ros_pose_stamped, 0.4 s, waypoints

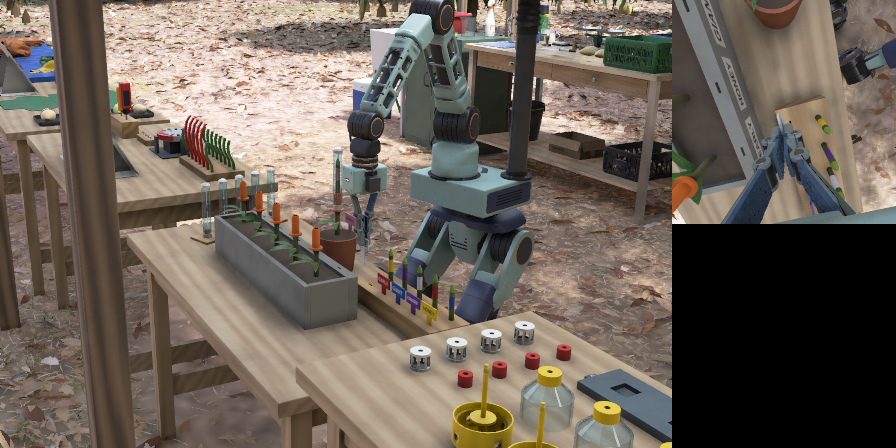R 470 84 866, 0 0 -100, -97 26 0, 2. Camera 1863 1503 1550, -64 -70 -31, -74 67 1
pose: {position: {x: 0.4697, y: 0.0837, z: 0.8664}, orientation: {x: -0.610, y: 0.792, z: -0.001, w: 0.002}}
gripper: {position: 0.0016}

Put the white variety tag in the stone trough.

pose: {position: {x: 0.4709, y: -0.0285, z: 0.9479}, orientation: {x: -0.610, y: 0.792, z: -0.001, w: -0.001}}
gripper: {position: 0.0002}
